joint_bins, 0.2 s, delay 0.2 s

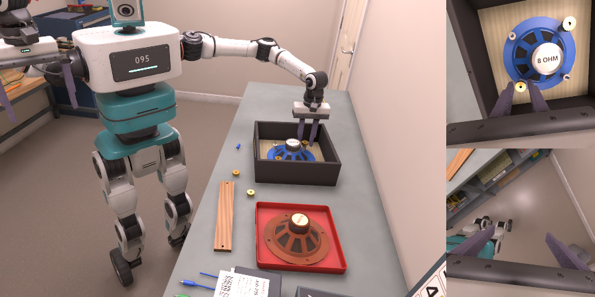R joints -1 120 36 116 -47 103 -139, 297 -325 360, 0 0 -100, 0 -100 0, 128. L joints 73 71 -79 80 -95 84 149, 463 507 55, 0 0 -100, -63 -77 0, 35. Torso joints 401. Base. Camera 1121 -373 717, -67 49 -55, 58 82 2

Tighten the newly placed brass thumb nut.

128 128 128 128 128 128 128 255 128 128 128 128 128 128 128 27 128 128 128 128
